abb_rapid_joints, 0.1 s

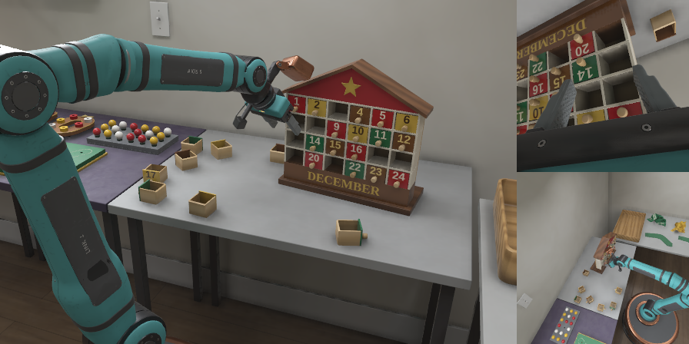R joints 7 -18 122 -4 34 6, 603 -80 206, 66 -13 -74, 19 98 0, 70. Base. Camera -515 -684 671, 77 47 -43, 52 -85 1
MoveAbsJ [7.5,-18.4,122.1,-4.2,34.3,5.9], vmax, fine, tool0;
g_MoveTo 69.6;
Set_base [0.0,0.0,0.0];

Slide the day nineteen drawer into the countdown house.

MoveAbsJ [-2.2,-14.0,115.9,-17.7,45.4,30.3], vmax, fine, tool0;
Set_base [-0.1,-0.2,0.0];
